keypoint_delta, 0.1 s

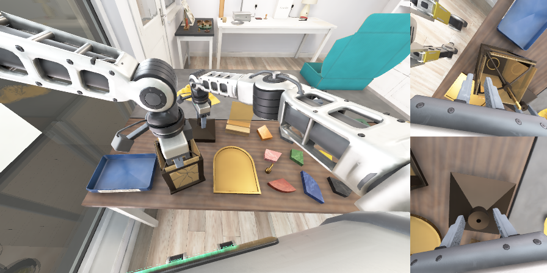R -20 463 480, 1 100 0, -36 0 93, 58. L -74 319 188, 0 100 -1, -39 1 92, 24. Base. Head -11 50. Camera 1340, 0 77 64, 100 0 0

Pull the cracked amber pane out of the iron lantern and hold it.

R500500500500500500500499500 L507508509 B500500500
